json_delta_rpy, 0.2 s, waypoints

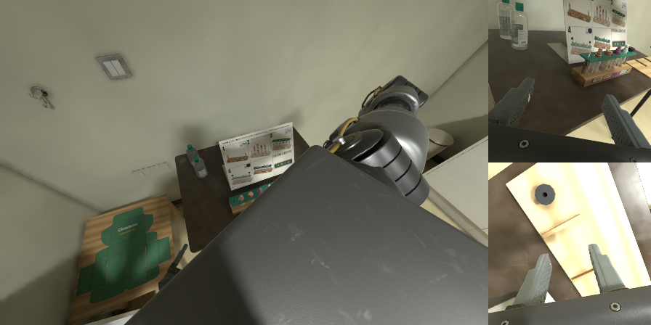R 164 -696 91, -1 0 -100, -78 63 1, 46. L 295 24 148, 47 -86 -22, -88 -48 0, 83. Base. Head -44 54. Camera 102 -51 864, 42 -41 -81, -70 -72 0

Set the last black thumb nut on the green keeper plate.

{"right": {"position": {"x": -20.6, "y": -45.7, "z": -12.2}, "rotation": {"roll": -0.4, "pitch": -0.3, "yaw": 11.5}}, "left": {"position": {"x": 0.3, "y": 0.1, "z": -0.2}}, "base": {"forward": -0.1, "left": 0.0, "turn_left": 0.0}, "head": {"pan": 0.1, "tilt": 0.0}}
